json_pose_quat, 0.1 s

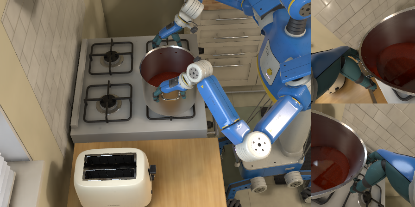R 539 -132 197, 2 14 -99, 99 -13 0, 90, tips 15 -5 124, 21 99 125, 4 99 125. L 572 127 197, -2 -13 -99, -99 13 0, 90, tips 15 6 125, 21 -99 125, 4 -99 125. Camera 711 1114 1454, -5 -61 -79, -99 14 -5
{"right": {"position": [0.539, -0.132, 0.197], "rotation": [0.046, -0.750, -0.658, -0.052], "gripper": 0.090, "thumb": [0.015, -0.005, 0.124], "index": [0.021, 0.099, 0.125], "middle": [0.004, 0.099, 0.125]}, "left": {"position": [0.572, 0.127, 0.197], "rotation": [0.051, 0.659, -0.749, 0.044], "gripper": 0.090, "thumb": [0.015, 0.006, 0.125], "index": [0.021, -0.099, 0.125], "middle": [0.004, -0.099, 0.125]}}

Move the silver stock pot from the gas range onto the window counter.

{"right": {"gripper": 0.079, "thumb": [0.015, 0.000, 0.124], "index": [0.021, 0.094, 0.125], "middle": [0.004, 0.094, 0.125]}, "left": {"gripper": 0.080, "thumb": [0.015, 0.002, 0.125], "index": [0.021, -0.093, 0.125], "middle": [0.004, -0.094, 0.125]}}
